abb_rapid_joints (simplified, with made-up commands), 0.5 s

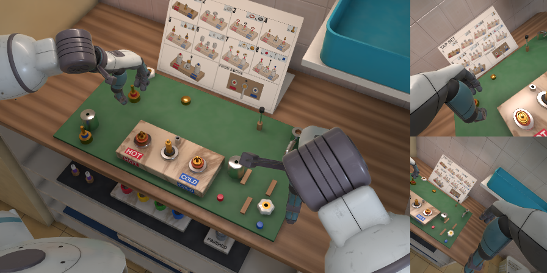R joints 145 47 -70 119 90 -88 48, 627 -79 364, 0 0 -100, 90 44 0, 119, tips 21 -14 152, 30 130 154, 6 130 155. L joints 116 93 -69 125 70 -73 49, 612 492 146, 1 -1 -100, -97 -24 0, 48, tips 22 -24 153, 33 -91 155, 9 -93 155. Torso joints 276. Base. Camera 236 -276 1043, 38 46 -80, 76 -65 -1
T_ROB_R: MoveAbsJ [144.6,47.3,-69.7,118.7,90.0,-88.0,48.1], v10, fine, tool0;
T_ROB_R: g_MoveTo 119.0;
T_ROB_R: Set_thumb [21.3,-13.6,151.9];
T_ROB_R: Set_index [29.9,129.6,153.6];
T_ROB_R: Set_middle [5.8,130.3,154.5];
T_ROB_L: MoveAbsJ [116.3,93.4,-68.6,125.4,70.2,-73.0,49.0], v10, fine, tool0;
T_ROB_L: g_MoveTo 47.7;
T_ROB_L: Set_thumb [21.6,-24.2,153.4];
T_ROB_L: Set_index [33.3,-91.3,154.7];
T_ROB_L: Set_middle [9.0,-93.4,154.6];
Set_torso [275.9];
Set_base [0.0,0.0,0.0];

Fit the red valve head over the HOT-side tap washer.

T_ROB_R: MoveAbsJ [144.6,47.2,-69.7,118.6,90.1,-88.0,48.1], v10, fine, tool0;
T_ROB_L: MoveAbsJ [120.1,93.4,-75.3,117.8,70.4,-68.0,42.4], v150, fine, tool0;
T_ROB_L: g_MoveTo 39.2;
T_ROB_L: Set_thumb [21.6,-26.5,153.4];
T_ROB_L: Set_index [34.3,-89.0,154.7];
T_ROB_L: Set_middle [9.0,-89.1,154.6];
Set_base [-0.1,0.1,0.0];
